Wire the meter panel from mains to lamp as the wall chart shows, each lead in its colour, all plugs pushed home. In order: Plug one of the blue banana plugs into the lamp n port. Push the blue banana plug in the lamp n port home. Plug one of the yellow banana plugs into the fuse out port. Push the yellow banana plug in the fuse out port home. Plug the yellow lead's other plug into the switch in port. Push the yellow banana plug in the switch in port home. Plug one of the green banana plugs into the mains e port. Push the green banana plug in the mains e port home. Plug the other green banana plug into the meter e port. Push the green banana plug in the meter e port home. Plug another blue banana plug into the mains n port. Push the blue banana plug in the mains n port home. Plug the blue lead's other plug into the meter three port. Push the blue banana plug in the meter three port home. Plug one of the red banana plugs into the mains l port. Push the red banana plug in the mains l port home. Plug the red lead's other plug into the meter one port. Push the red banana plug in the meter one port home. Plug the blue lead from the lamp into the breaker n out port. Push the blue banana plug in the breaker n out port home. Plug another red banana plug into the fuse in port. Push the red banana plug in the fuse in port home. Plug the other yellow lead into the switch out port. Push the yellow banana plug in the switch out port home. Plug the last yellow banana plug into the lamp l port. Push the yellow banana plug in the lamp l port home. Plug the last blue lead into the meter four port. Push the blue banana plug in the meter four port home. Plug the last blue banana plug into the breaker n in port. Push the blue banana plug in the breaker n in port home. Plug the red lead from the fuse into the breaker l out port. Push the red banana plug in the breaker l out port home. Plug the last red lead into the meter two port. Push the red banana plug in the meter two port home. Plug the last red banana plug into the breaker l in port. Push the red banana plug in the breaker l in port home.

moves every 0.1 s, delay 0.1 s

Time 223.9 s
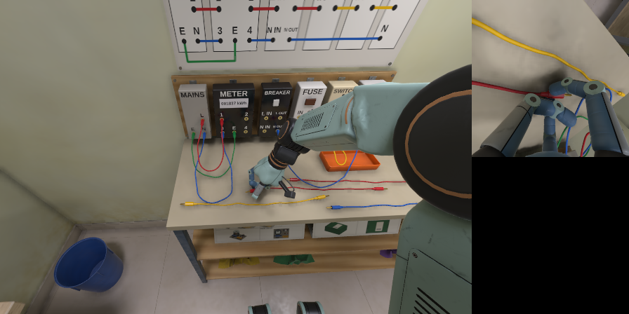C545 R516632341465594498406465497017t500528601i512500631m490504630e547519274

Ri493499497m507499495
Ri499500500m501500500
R500499500t500498501i502501500m498501500
R500498500t500496502i503503500m497502500
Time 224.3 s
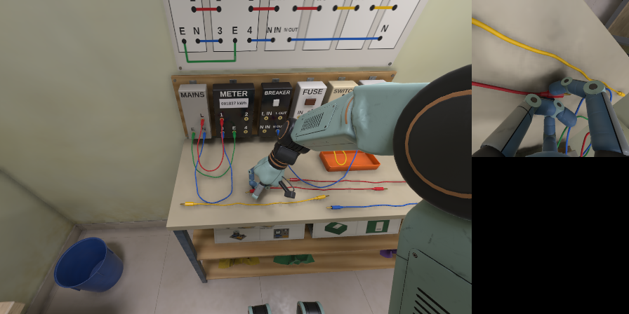C545 R516632341465594498406465497019t500528601i513500631m489504631e547519274

R500493500t500485511i508507500m491506500
R500486500t500471521i509510501m490508501
R500476500t500470522i504507501m495505501
R500470500t500474517i498503501m501500502
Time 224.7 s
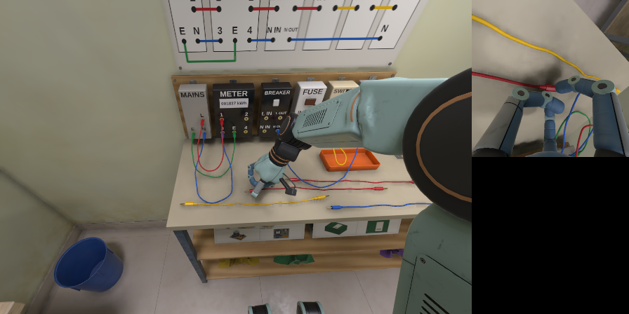C545 R516625341465594499406465497015t500501622i521509632m480511631e547517271

R500473500t500482510
R499482500t500489506
R500491500t500494503m501500500
R500498500t500497501i499500500
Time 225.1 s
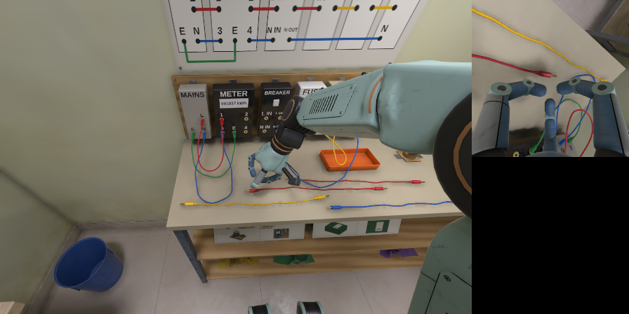C545 R516617341465594499406465497021t500483632i517509632m483509633e548515267

hold
Rt500499500
Rt500506504
Rt500511505
Rt500517496
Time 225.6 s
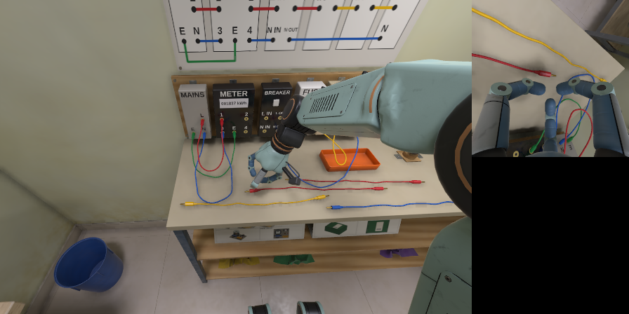C545 R516617341465594498406465497018t500487636i517509632m483510633e548515267

Rt500521487
Rt500521486
Rt500519484
Rt500517482
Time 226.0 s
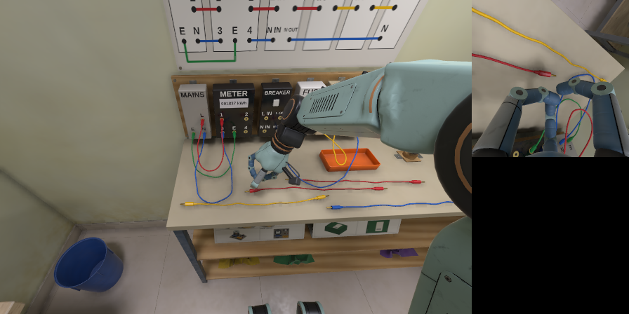C545 R516617341465594498406465497016t500510623i517509632m483510633e548515267

Rt500515481
hold
hold
R501507500500497500500
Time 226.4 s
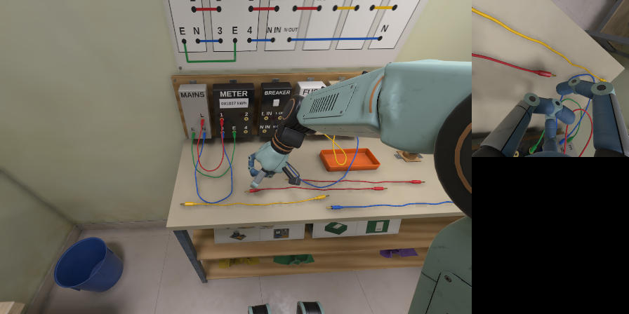C545 R516617341465594498406465497028t500527603i517509632m483510633e548515267

R503516500500494500500
R504524501500492500500
R504526500500492500500t500500501
R502523500500495500500
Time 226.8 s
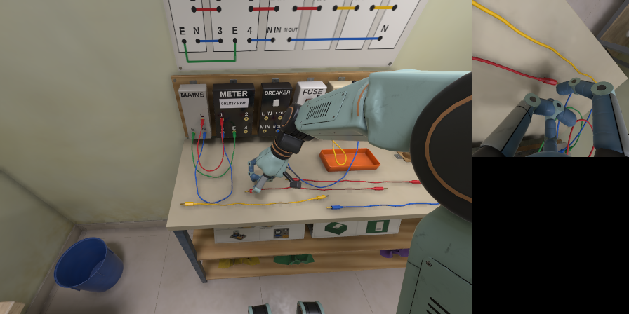C545 R517626341466594494407465486028t500528602i517509632m483510633e548518273

R500517500
R500511500
R500506500t500500498
R500503500t500500497
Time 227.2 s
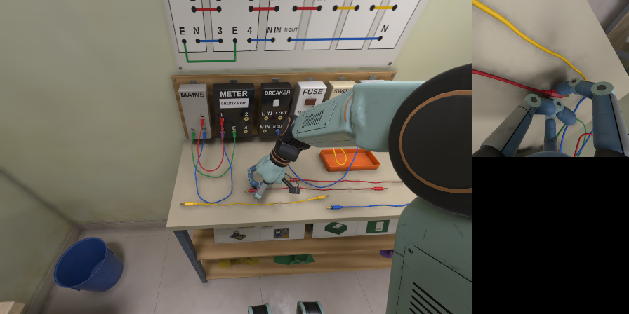C545 R517632341466594494407465485028t500528602i517509632m483510633e547520276

Rt500500498
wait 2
Rt500500501i492496502m507496502
Rt500500502i488494493m512493493
Ri487493490m513493490
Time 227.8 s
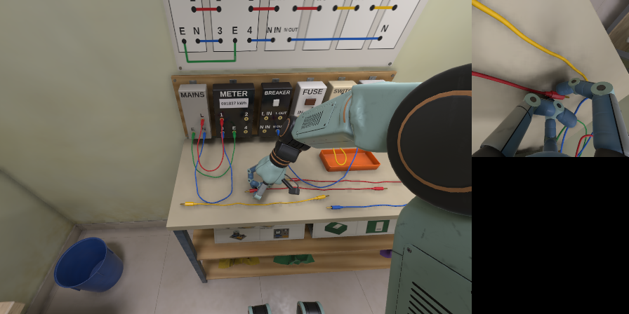C545 R517632341466594494407465485026t500528600i515509633m484509633e547520276

Ri487493489m513493489
Ri486496489m514496489
Rt500500498i485499489m515499489
hold
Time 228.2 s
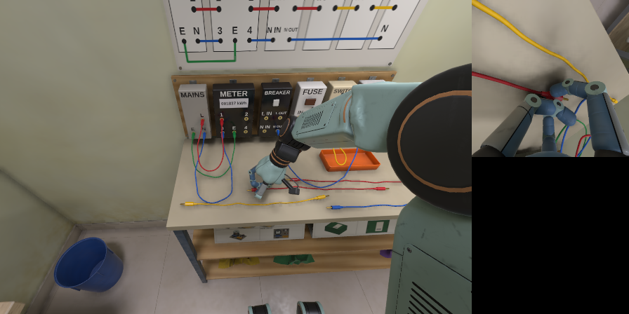C545 R517632341466594494407465485018t500528602i511502629m489502629e547520276

Rm515500490
hold
hold
R500489500
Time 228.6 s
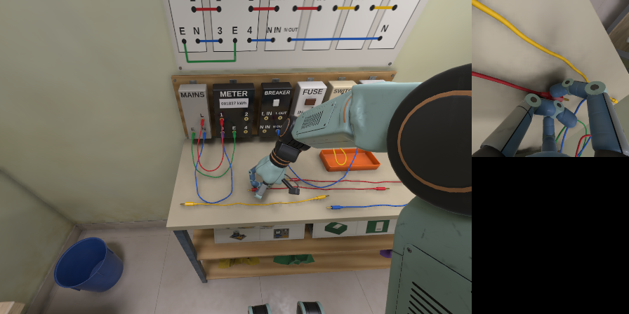C545 R517632341466594494407465485018t500528600i511502629m489503629e547520276

R501477501500501500500
R506471505500507499500
R512472510500513499500
R515479512500516499500
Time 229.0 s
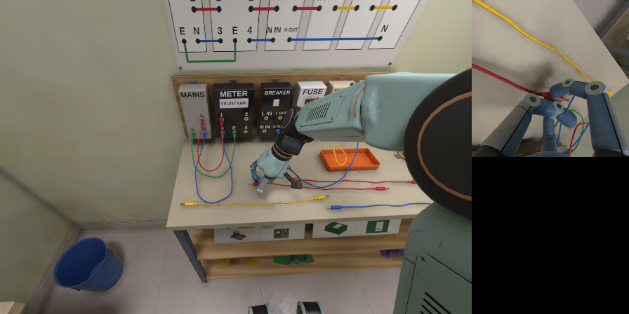C545 R519622343466594497406466492018t500528600i511502629m489503629e548517271

R516486514500518499500
R516491514500519499500
R517492514500519499500
R516493514500518499500
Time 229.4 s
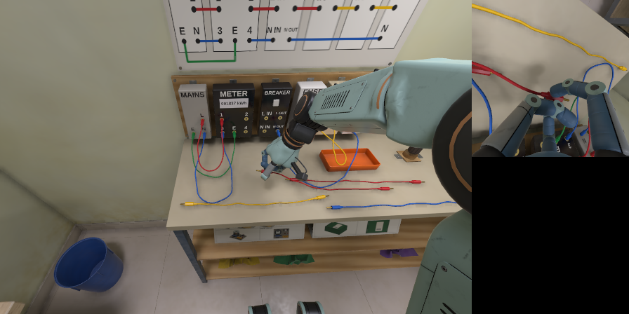C545 R525616348467594505407467515018t500528600i511502629m489503629e550516268

R516493514500518499500
R516493514500519499500
R516493514500519499500
R516492514499519499500
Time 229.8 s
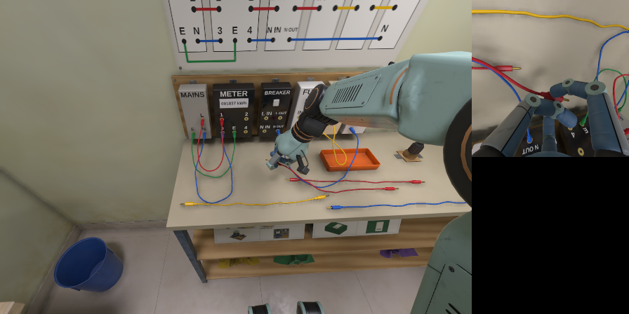C545 R533613354471595514415468541018t500528600i511502629m489503629e551515268

R516492514499519499500
R516493514500518499500
R516493514500518499500
R516492514499519499500
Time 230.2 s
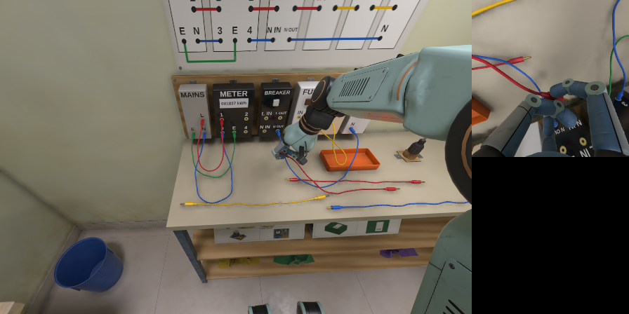C545 R541609362478595521432470566018t500528600i511502629m489503629e552516269

R516492514499519499500
R515493514500519499500
R515493514500519499500
R516492514499518499500
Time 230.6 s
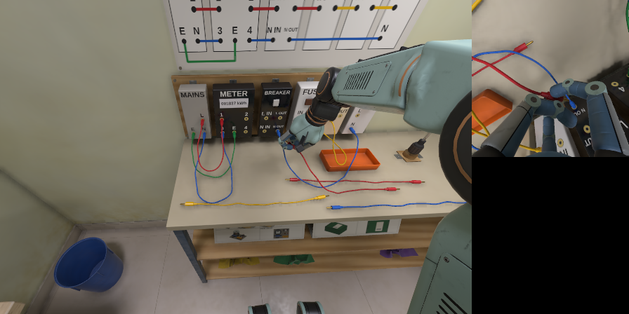C545 R547606367485596525451471582018t500528600i511502629m489503629e552517270

R516492515499518499500
R516493516500519499500
R515493518500519500500
R512494525499516500500
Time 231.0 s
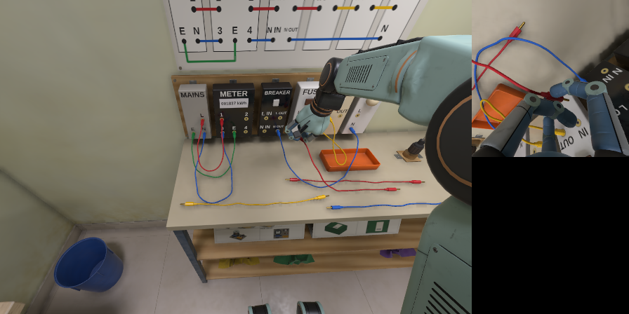C545 R556603375494596527479472594018t500528600i511502629m489503629e553520275

R509495530499512499500
R504498526500507499500
R500499517
R500499509
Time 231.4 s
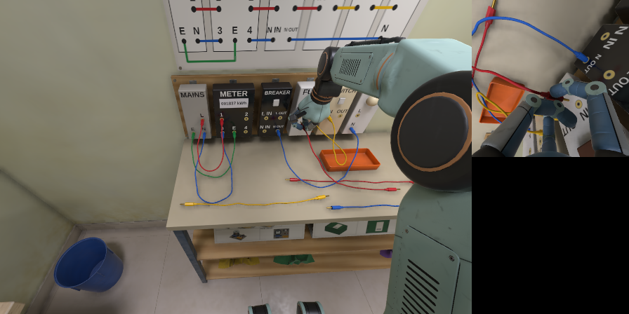C545 R559601385498596526494474596018t500528600i511502629m489503629e554525283

hold
hold
hold
hold
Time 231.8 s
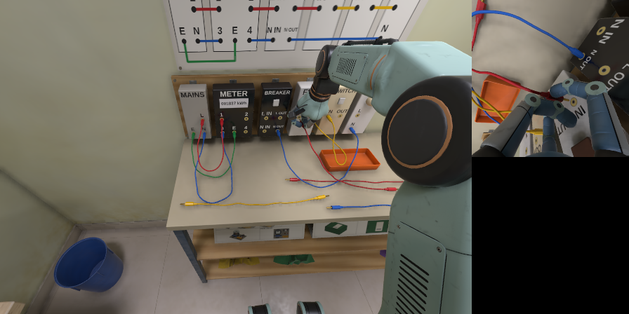C545 R559601388498596527494473596018t500528600i511502629m489503629e554526285

hold
hold
R500501504499502500500
R500502507499504500500
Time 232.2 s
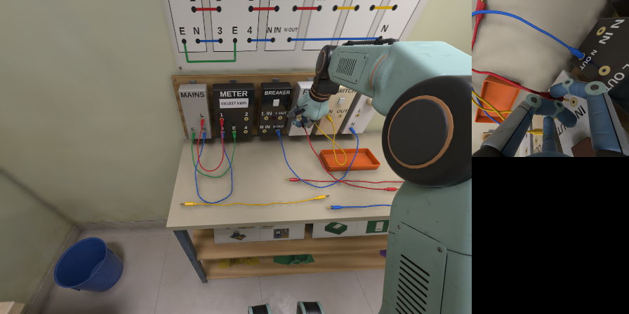C545 R559601388498596527494473596018t500528600i511502629m489503629e554526285

R500502507
R500500505
R500499503
R500500503
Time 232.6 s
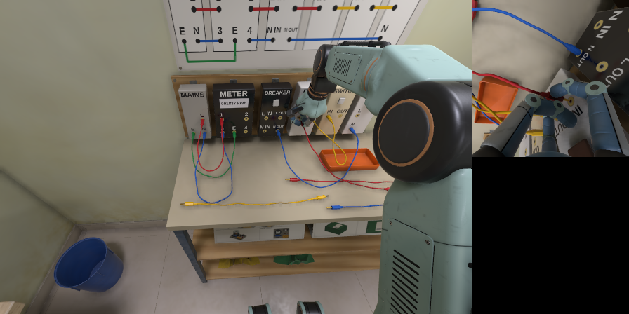C545 R559601390499597526497474596018t500528600i511502629m489503629e554529288

R500500504
R500500505501500500500
R500499506505500500500
R500499506510499501500
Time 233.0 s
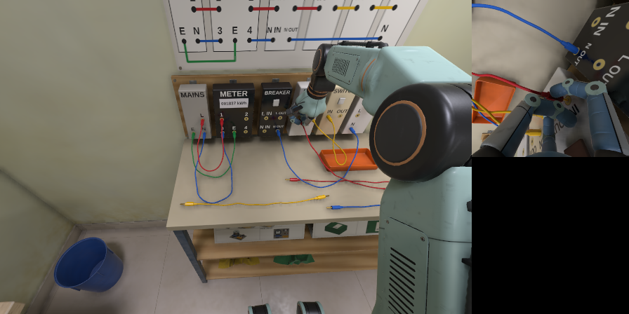C545 R559601392499596527497473596018t500528600i511502629m489502629e554530289

R499499508511499501500
R499499508509499500500
R499499504
R500499499502500500500
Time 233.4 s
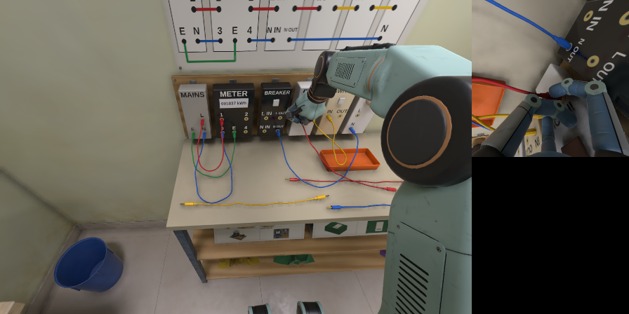C545 R559601395498592540496460591017t500528600i511501628m489501628e554526285

hold
R500499499
hold
hold
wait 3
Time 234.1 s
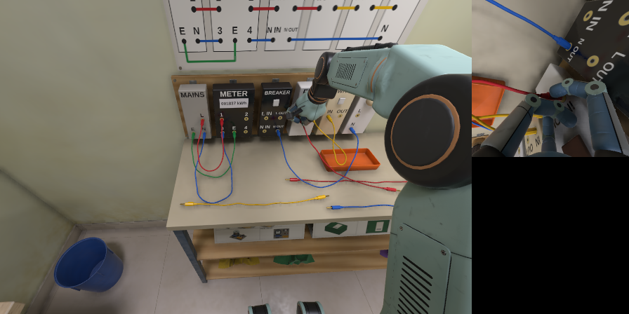C545 R559601395498591541496459591017t500528600i511501628m489502628e554526284

Rt500500499i512507507m488507506
Ri512511509m488511509
R500500500i511513508m489513508
Rt500500501i500504504m501503504
Rt500500502i494497503m508497502
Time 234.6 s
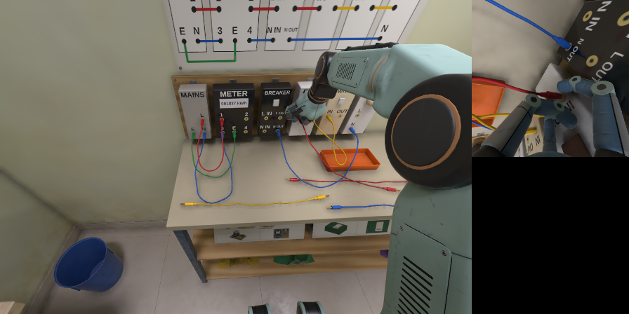C545 R559601394498591541496459591034t500528599i521512636m480511636e554526284

Rt500500502m508496502
Rt500500502i496496503m507495502
Ri497498503m504497502
Ri498499503m501499503
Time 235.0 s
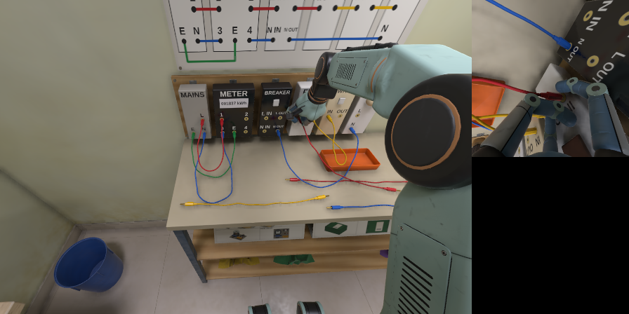C545 R559601395498591541496459591024t500528602i515508640m487507639e554526284

Ri500501503m498501504
Rt500500499i502502504m497502504
Rm496502505
Ri501501502m497502503
R500498496502499500500i500500501
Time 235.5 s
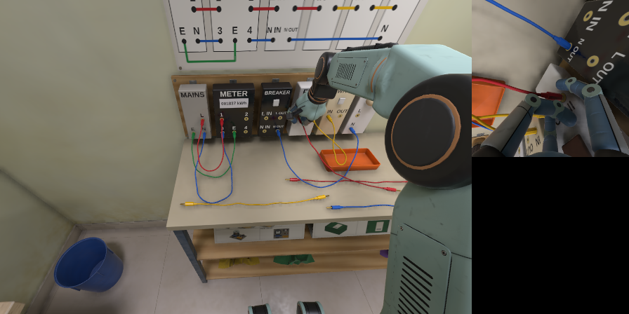C545 R559601394498591541496459591028t500528601i517510646m484509646e554526284

R500497492504499500500t500500501i500500501
R501495488506499500500
R501495486507499501500
R501496488506500501500
